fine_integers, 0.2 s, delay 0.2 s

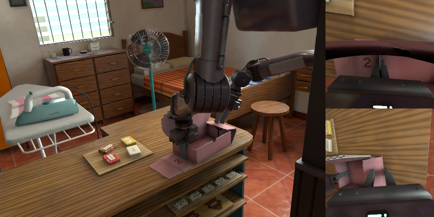R 403 -104 74, 19 41 -89, 7 -91 -40, 28. L 356 136 15, 5 1 -100, 7 -100 0, 3. Base. Camera -380 659 553, 80 -48 -35, -54 -84 -9
40303,-10403,7420,-27069,-327,-2826,2811,35553,13590,1532,-31345,-1078,-762,267,0,0,0

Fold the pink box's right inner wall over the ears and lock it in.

40138,-6447,6345,-28535,-284,-6452,2830,35282,13429,697,-31380,-969,-717,13,6,17,1
